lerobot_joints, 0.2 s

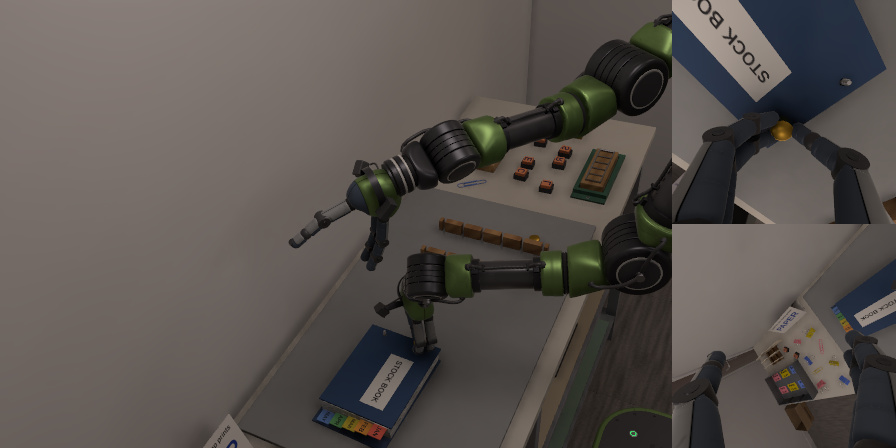R joints -55 59 36 -27 -18 -158, 610 485 430, 47 42 -78, -47 -62 -62, 126, tips 0 -75 145, 12 74 147, -12 74 146. L joints 17 12 72 36 -69 107, 554 313 65, -3 4 -100, 68 -73 -4, 13, tips 0 16 144, 12 -14 146, -12 -15 146. Torso joints 827. Base. Camera 97 1275 1243, 42 -65 -63, -88 -47 -10
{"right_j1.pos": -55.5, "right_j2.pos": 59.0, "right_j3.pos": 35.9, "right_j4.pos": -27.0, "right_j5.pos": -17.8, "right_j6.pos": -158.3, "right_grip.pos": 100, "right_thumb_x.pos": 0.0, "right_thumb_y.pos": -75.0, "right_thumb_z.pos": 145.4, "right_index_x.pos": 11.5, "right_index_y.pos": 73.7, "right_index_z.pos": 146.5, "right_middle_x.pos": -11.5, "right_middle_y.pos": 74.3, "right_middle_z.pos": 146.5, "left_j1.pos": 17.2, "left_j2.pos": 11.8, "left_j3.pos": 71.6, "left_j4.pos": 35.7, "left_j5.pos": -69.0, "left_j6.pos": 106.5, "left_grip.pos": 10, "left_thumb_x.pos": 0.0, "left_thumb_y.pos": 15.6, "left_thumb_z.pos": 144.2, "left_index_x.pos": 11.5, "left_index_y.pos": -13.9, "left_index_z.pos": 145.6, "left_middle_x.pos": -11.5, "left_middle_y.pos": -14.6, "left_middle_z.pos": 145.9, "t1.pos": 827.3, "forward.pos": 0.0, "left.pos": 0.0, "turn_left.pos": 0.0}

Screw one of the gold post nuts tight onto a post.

{"right_j1.pos": -55.5, "right_j2.pos": 58.9, "right_j3.pos": 36.3, "right_j4.pos": -26.7, "right_j5.pos": -18.0, "right_j6.pos": -158.6, "right_grip.pos": 100, "right_thumb_x.pos": 0.0, "right_thumb_y.pos": -74.8, "right_thumb_z.pos": 145.3, "right_index_x.pos": 11.5, "right_index_y.pos": 74.0, "right_index_z.pos": 146.4, "right_middle_x.pos": -11.5, "right_middle_y.pos": 74.3, "right_middle_z.pos": 146.5, "left_j1.pos": 17.8, "left_j2.pos": 16.8, "left_j3.pos": 64.6, "left_j4.pos": 37.8, "left_j5.pos": -85.6, "left_j6.pos": 81.5, "left_grip.pos": 0, "left_thumb_x.pos": 0.0, "left_thumb_y.pos": -1.1, "left_thumb_z.pos": 137.2, "left_index_x.pos": 11.5, "left_index_y.pos": 1.2, "left_index_z.pos": 139.6, "left_middle_x.pos": -11.5, "left_middle_y.pos": 1.5, "left_middle_z.pos": 138.8, "t1.pos": 827.2, "forward.pos": 0.0, "left.pos": 0.0, "turn_left.pos": 0.0}
